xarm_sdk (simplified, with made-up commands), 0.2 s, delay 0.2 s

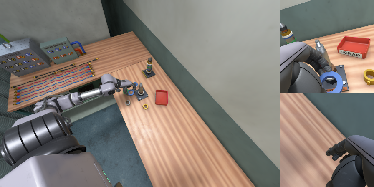R 290 -413 102, 0 0 -100, 100 0 0, 96, tips 15 -12 123, 26 105 124, 5 106 125, -16 106 122, -40 102 103. L 411 387 161, 3 -33 -94, -100 -1 -3, 43, tips 14 -17 124, 23 -75 125, 5 -74 125, -12 -42 56, -28 -40 51. Base. Head 48 62. Camera 203 47 879, 31 34 -89, 74 -67 0
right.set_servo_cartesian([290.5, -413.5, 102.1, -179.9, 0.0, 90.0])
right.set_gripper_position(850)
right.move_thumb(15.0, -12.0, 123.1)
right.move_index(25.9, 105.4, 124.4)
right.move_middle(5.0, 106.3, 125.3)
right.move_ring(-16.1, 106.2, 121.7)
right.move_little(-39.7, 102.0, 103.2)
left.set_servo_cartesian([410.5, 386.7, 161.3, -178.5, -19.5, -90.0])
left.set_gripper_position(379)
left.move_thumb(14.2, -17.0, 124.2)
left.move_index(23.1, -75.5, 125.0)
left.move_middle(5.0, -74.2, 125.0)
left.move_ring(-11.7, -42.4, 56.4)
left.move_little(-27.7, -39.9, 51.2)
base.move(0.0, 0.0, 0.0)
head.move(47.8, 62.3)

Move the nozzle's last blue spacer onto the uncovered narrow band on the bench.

right.set_servo_cartesian([290.7, -413.3, 102.1, -180.0, 0.0, 90.0])
left.set_servo_cartesian([364.9, 390.3, 98.2, -178.5, -19.5, -90.0])
left.set_gripper_position(251)
left.move_thumb(16.2, -37.3, 120.3)
left.move_index(22.1, -65.0, 123.1)
left.move_middle(5.0, -64.4, 122.1)
left.move_ring(-11.6, -42.4, 56.4)
left.move_little(-27.5, -40.0, 51.1)
base.move(0.1, 0.0, 0.0)
head.move(47.6, 62.3)
